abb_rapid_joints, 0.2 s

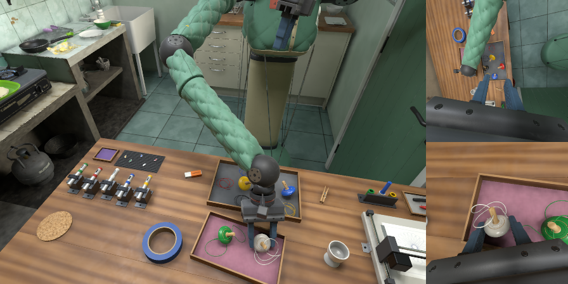R joints 77 20 -99 64 -120 48 47, 1047 -54 27, 50 10 -86, 20 -98 0, 48. L joints 131 22 -120 109 116 -55 139, 717 -62 459, 18 -19 -96, -88 40 -25, 30. Torso joints 810. Camera 1385 -135 692, -74 -12 -67, -16 99 -1
T_ROB_R: MoveAbsJ [76.6,19.8,-99.4,64.0,-119.7,48.1,47.1], vmax, fine, tool0;
T_ROB_R: g_MoveTo 48.4;
T_ROB_L: MoveAbsJ [130.7,22.1,-119.7,108.5,115.6,-55.5,139.0], vmax, fine, tool0;
T_ROB_L: g_MoveTo 30.0;
Set_torso [810.4];

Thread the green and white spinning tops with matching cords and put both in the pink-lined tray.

T_ROB_R: g_MoveTo 38.5;
